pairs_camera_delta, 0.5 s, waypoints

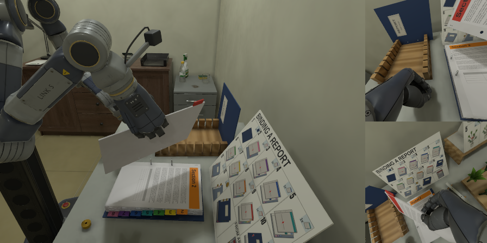R -63 -5 529, 7 19 98, 57 80 -20, 0, tips 15 41 123, 21 55 124, 5 55 124, -12 54 122, -27 53 109. L -179 100 885, 4 100 9, -93 7 -35, 0, tips 15 -42 124, 22 -51 126, 4 -49 125, -12 -51 122, -28 -53 109. Base. Camera 561, 1 -88 -48

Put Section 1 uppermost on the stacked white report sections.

R: position x=-20 y=+68 z=+16 rotation rx=+23.9 ry=+13.5 rz=+19.1 thumb thumb_x=+1 thumb_y=+21 thumb_z=-10 index index_x=-1 index_y=-13 index_z=-6 middle middle_x=+0 middle_y=-4 middle_z=-2 ring ring_x=+0 ring_y=-2 ring_z=-1 little little_x=+0 little_y=+0 little_z=+0 | L: position x=+0 y=+0 z=+0 grip=+1 thumb thumb_x=+1 thumb_y=-3 thumb_z=+0 index index_x=+0 index_y=+2 index_z=-1 middle middle_x=+0 middle_y=+0 middle_z=+0 ring ring_x=+0 ring_y=+0 ring_z=+0 little little_x=+0 little_y=+0 little_z=+0 | base forward=+0 left=+0 turn_left=+0.0
